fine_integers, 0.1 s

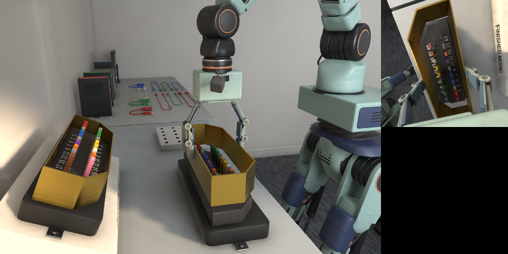R 484 189 125, 0 1 -100, 100 -1 0, 104. Base. Camera 675 810 394, -20 -93 -31, -98 21 -1
48379,18936,12514,-22338,-22063,-82,10395,0,0,0

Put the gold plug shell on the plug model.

48365,19035,12314,-22339,-22065,-85,9725,-5,-4,-1
